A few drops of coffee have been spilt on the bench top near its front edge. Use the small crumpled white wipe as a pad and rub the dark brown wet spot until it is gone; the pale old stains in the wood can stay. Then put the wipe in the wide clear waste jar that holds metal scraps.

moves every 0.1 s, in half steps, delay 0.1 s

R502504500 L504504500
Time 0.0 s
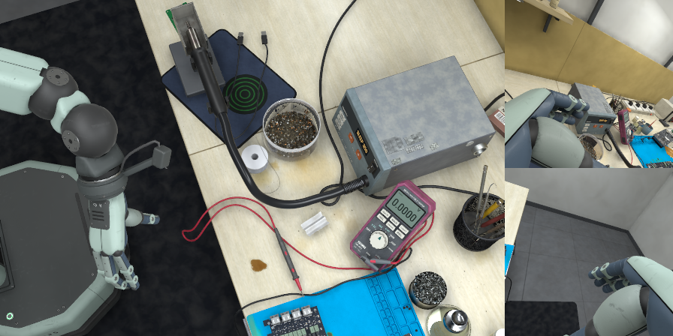C567 R457743323536593490473500404080t513490603i518589604m503590605r489590602e380684374 L449743465526523406405487471080t513510603i518411604m503411605r489410602e347713511

R502502500m500499500
Ri498500500m500484499r500491501
Ri496500500m500463488r500464495 L504502502
R504504500i496500500m501453468r502447473
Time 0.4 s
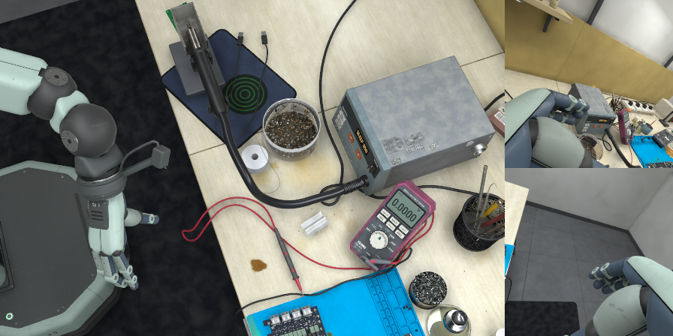C567 R456743323536593490473500404080t513490603i517589604m503579605r489584603e380684374 L449743465526523406405487471080t513510603i518411604m503411605r489410602e347713511

Ri497500500m502465463r502457456
Rm501485473r502481464
Rr501496482
Rm500499494r500499494 L504504500
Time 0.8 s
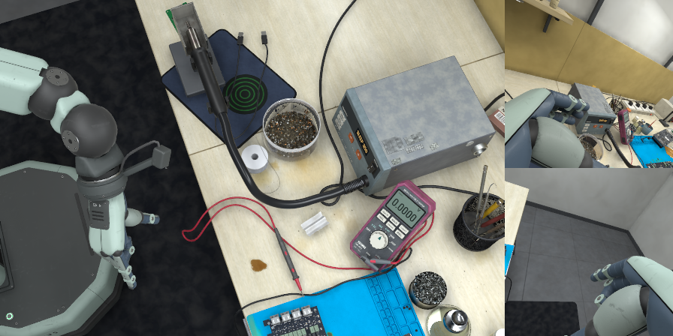C567 R457743323536593490473500404060t513490603i513589604m505537567r491534562e380684374 L449743465526523406405487471080t513510603i518411604m503411605r489410602e347713511

Rr500500495
R516512504502494498500t500503501i500497501
R536528507502482492500t500507501i500493501r500501498
R552544511504472488500t500510501i500491501
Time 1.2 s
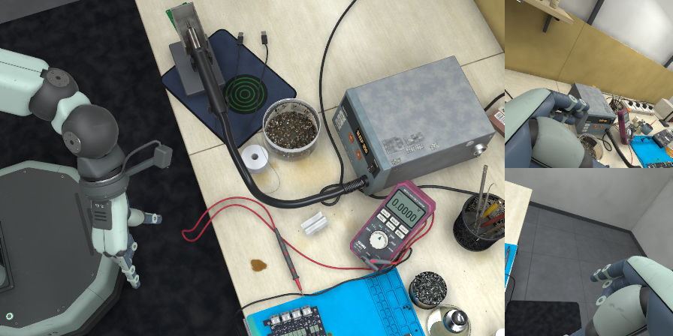C567 R458744324537592492476501403058t513491604i513587604m505536563r491533556e381684373 L449743465526523406405487471080t513510603i518411604m503411605r489410602e347713511

R558550513506468486500t500511500i500490500
R560550513506468484500t500511500i500490500
R560550513506468484500t500506500i500494500
R558552513506466484500t500505500i500494500
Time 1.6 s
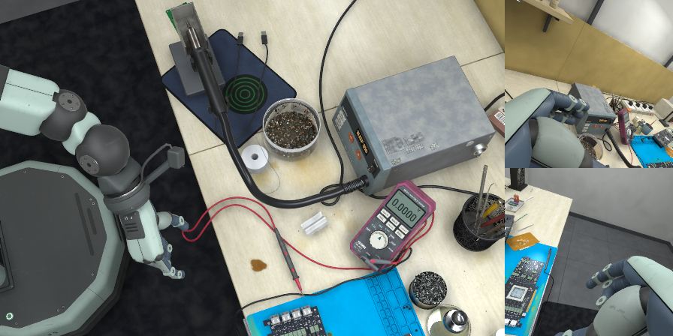C567 R470754327548588505499506400038t513504604i513574605m505536563r491534556e385683366 L449743465526523406405487471080t513510603i518411604m503411605r489410602e347713511

R558554515506466486500t500505500i500495500
R558554515504466486500t501516499i501485499m501500498r500500498
R560554515504466484500t500501500i499500500m501500500r501500500
R558556515506466484500r500500501
